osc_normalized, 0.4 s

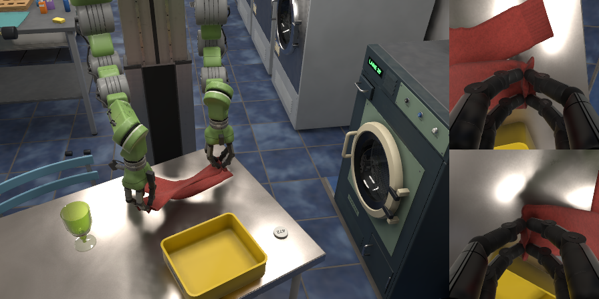R 603 -117 128, 0 0 -100, -84 55 0, 0, tips 18 -4 148, 18 11 148, -18 9 148, -18 -7 149. L 458 147 127, 0 0 -100, 3 100 0, 0, tips 18 7 147, 18 -8 148, -18 -6 148, -18 10 147. Base. Camera 1521 -62 1016, -77 17 -61, 21 98 0

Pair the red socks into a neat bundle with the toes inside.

[-0.050, -0.010, 0.004, 0.000, 0.003, 0.162, 1.00, 0.000, 0.000, 0.000, 0.000, 0.000, 0.000, 0.000, 0.000, 0.000, 0.000, 0.000, 0.000, 0.018, -0.007, 0.003, 0.013, 0.001, -0.284, 1.00, 0.000, 0.000, 0.000, 0.000, 0.000, 0.000, 0.000, 0.000, 0.000, 0.000, 0.000, 0.000, 0.000, 0.000, 0.000]
